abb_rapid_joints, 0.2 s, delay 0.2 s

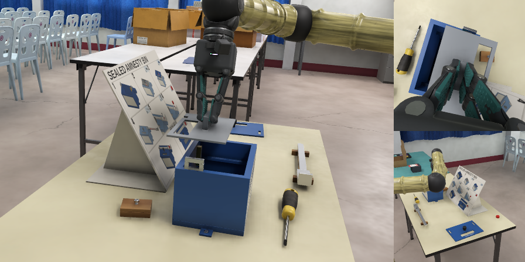R joints 92 26 95 99 -82 -75 -17, 724 114 200, 0 35 -94, 100 0 0, 12. Torso joints 562. Camera 601 936 425, 16 -94 -30, -98 -19 7
MoveAbsJ [92.1,25.8,94.7,99.3,-81.6,-75.5,-16.7], vmax, fine, tool0;
g_MoveTo 11.5;
Set_torso [562.3];

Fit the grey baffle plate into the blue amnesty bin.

MoveAbsJ [92.4,25.8,93.5,102.6,-82.4,-73.9,-13.4], vmax, fine, tool0;
g_MoveTo 0.0;
